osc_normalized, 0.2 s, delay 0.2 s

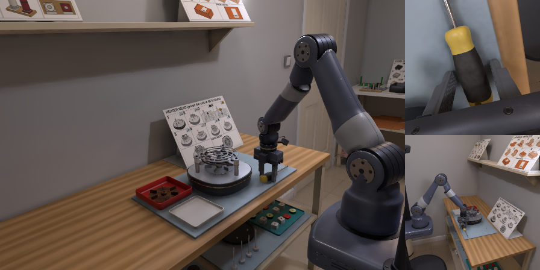R 465 -131 24, 0 -1 -100, -100 4 0, 48. Base. Camera -108 803 571, 67 -67 -31, -72 -69 -5

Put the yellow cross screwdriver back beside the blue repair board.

[-0.002, 0.000, 0.041, 0.000, 0.000, 0.000, 0.13, 0.000, 0.000, 0.000]
